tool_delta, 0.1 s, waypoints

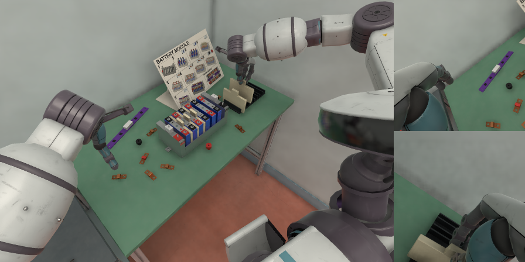R 221 695 957, 0 100 0, 70 0 71, 7, tips 21 43 153, 34 70 155, 9 71 154. L -290 521 408, 0 100 1, 62 1 -79, 119, tips 21 36 139, 30 -151 139, 6 -151 140. Base. Camera 850, -1 75 66, 100 2 0

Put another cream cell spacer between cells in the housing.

R500498480500499500493t502517495i498491497m499493497 L500500500500499500500m500500499 B500500500
